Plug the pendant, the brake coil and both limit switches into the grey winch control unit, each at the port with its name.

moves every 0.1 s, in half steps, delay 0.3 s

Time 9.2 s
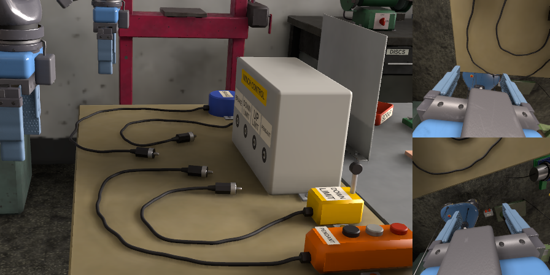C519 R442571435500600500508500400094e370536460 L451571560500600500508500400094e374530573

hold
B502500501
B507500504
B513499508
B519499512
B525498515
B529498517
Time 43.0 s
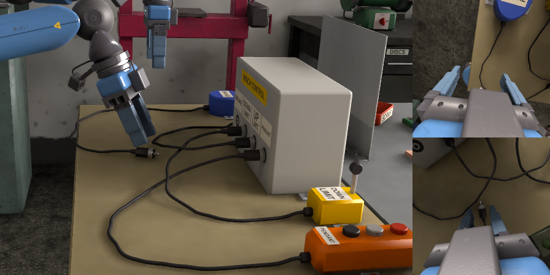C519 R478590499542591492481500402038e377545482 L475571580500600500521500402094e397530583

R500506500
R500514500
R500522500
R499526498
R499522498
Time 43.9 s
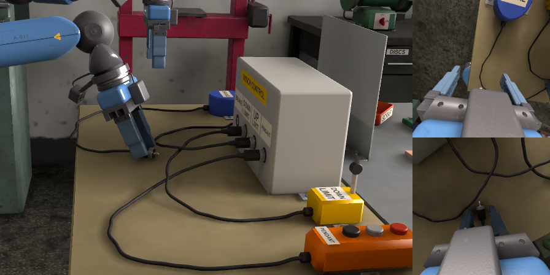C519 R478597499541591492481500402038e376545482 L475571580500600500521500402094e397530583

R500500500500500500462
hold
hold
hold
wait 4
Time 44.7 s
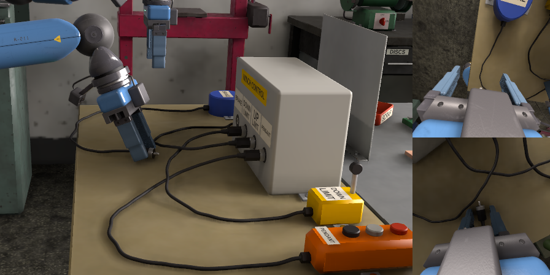C519 R478597499541591492481500402036e376545482 L475571580500600500521500402094e397530583

hold
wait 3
R504484503
R511464506500498500500
R534448515500492500500
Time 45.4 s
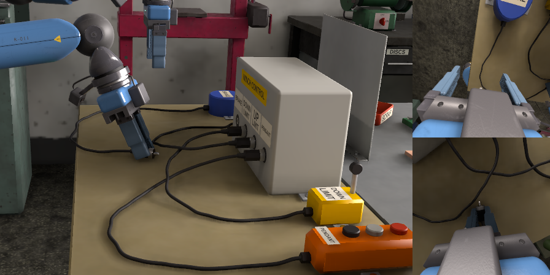C519 R478597499542591492481500402018e376545482 L475571580500600500521500402094e397530583

R555442527500486500500
R578460539500476500500
R593484547500468500500
R595496548500466500500
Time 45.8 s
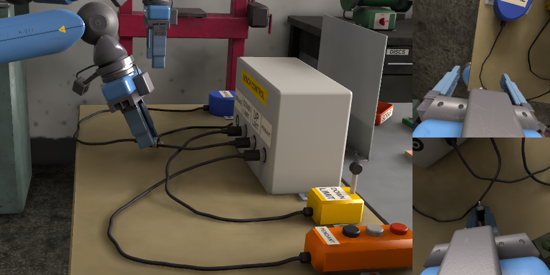C519 R485587502542591494487500401018e384544484 L475571580500600500521500402094e397530583

R590498546502468499500
R567498535502474499500
R541498523499482498500
R518498511
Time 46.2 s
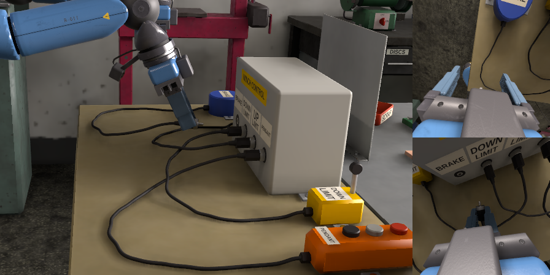C519 R503585511542591503508500400018e403538489 L475571580500600500521500402094e397530583

hold
R500498500502500499500
hold
hold
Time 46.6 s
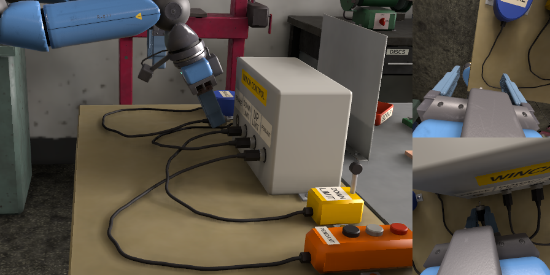C519 R511585516542591508519499402018e409535490 L475571580500600500521500402094e397530583

R504502500
R510502502
R515500504
R517500503
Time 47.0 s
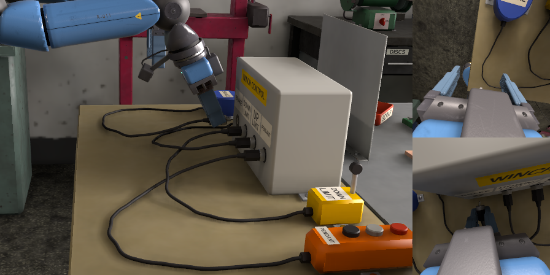C519 R511585515542590508519500402018e409535490 L475571580500600500521500402094e397530583

R517500503
R520500504
R522498505501500497500
R531498505
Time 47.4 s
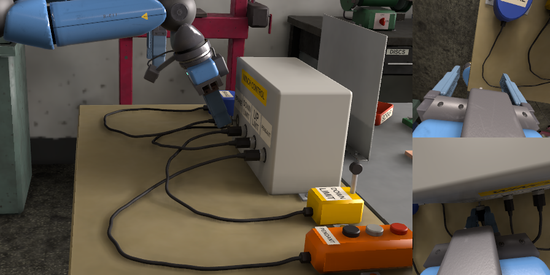C519 R514586516542590508519500402018e413533491 L475571580500600500521500402094e397530583

R534500506500500496500
R536500505501500493500
R529500506
hold
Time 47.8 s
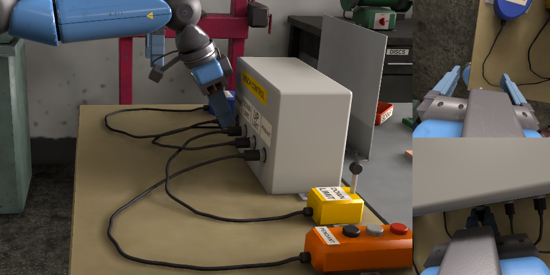C519 R517585517541591508519500402018e416531492 L474571580500600500521500402094e397530583

hold
hold
R520500504500500496500
R512500501
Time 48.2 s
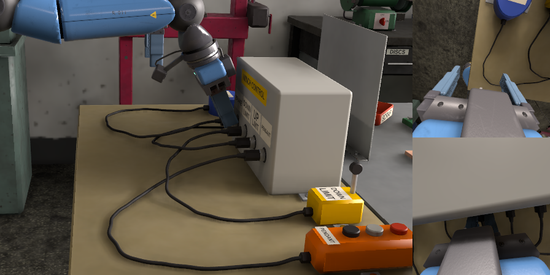C519 R517585517541591508519500402018e416530492 L474571580501600500521500402094e397530583

R503500501501500497500
R496500500
R494500501
R494498501500500500500
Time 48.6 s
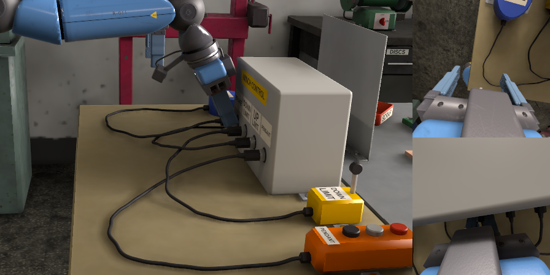C519 R517585517541591508519500402018e415531491 L475571580500600500521500402094e397530583

hold
hold
R494498501501500502520
hold
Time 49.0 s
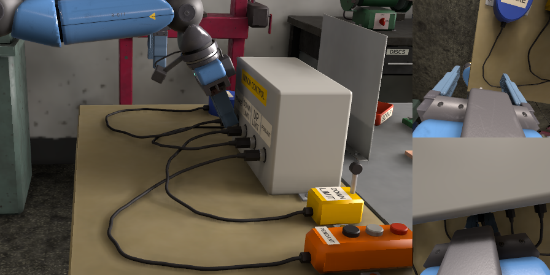C519 R517585517542590508519500402018e414532491 L476571580500600500521500402094e397530583

hold
hold
hold
hold
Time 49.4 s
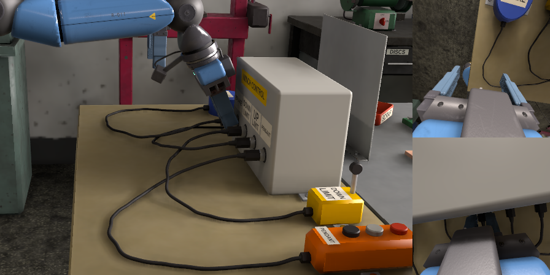C519 R516585517542591508519500402036e414532491 L475571580500600500521500402094e397530583

R499500498
R495488498
R486472498
R476452496
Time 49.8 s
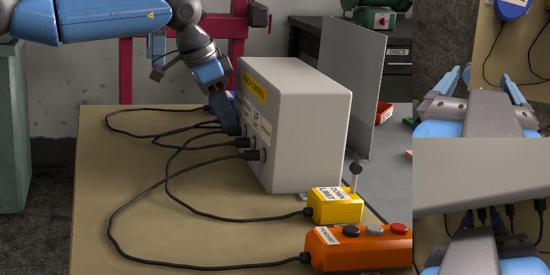C519 R516585516541591508519500402038e414532491 L475571580500600500521500402094e397530583

R464436493
R454424491
R444422489
R441424488
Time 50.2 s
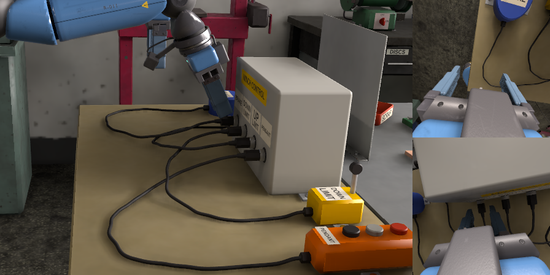C519 R510573515542591508519500402038e410534490 L475571580500600500521500402094e397530583

R445428490
R457444494
R473466495
R488484497
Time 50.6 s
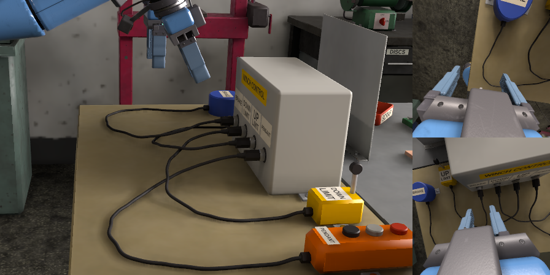C519 R498557513542590508519500402038e403538489 L475571580500600500521500402094e397530583

hold
hold
hold
hold
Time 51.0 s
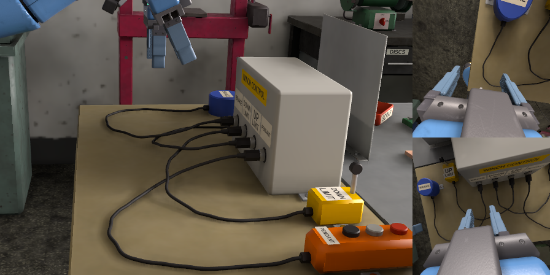C519 R495554512542591508519500402038e402538489 L475571580500600500521500402094e397530583

hold
hold
hold
hold
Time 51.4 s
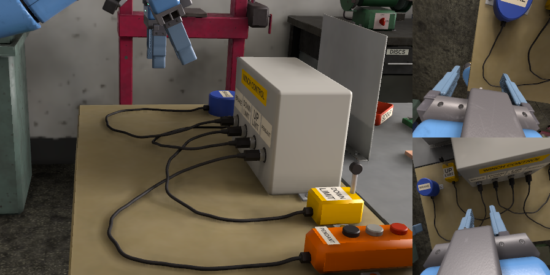C519 R495554512541591508519500402038e402538489 L475571580500600500521500402094e397530583

hold
hold
hold
hold
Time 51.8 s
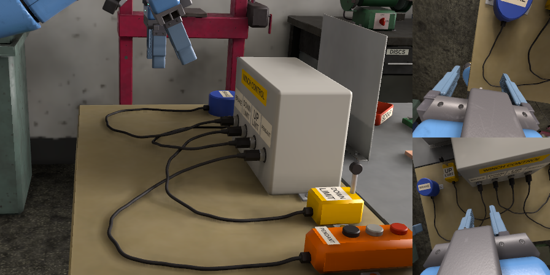C519 R495554512541591508519500402038e402538489 L475571580500600500521500402094e397530583

done
